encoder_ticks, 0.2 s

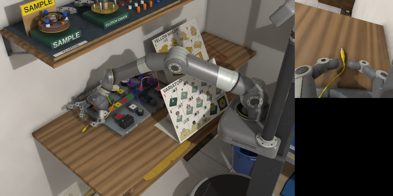R joints -20 63 -15 63 51 60 -38, 807 328 900, 21 63 -75, 98 -14 15, 22, tips 0 -24 158, 30 125 156, 0 21 160, -30 125 157. Torso joints 764. Base. Camera -122 1311 2116, 39 -68 -63, -87 -49 -1
1819,2762,1882,2760,2634,2728,1611,22,0,-24,158,30,125,156,0,21,160,-30,125,157,764,0,0,2048

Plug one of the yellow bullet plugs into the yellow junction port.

1815,2788,1886,2734,2640,2717,1621,22,0,-23,158,30,126,156,0,21,160,-30,125,157,764,0,0,2048
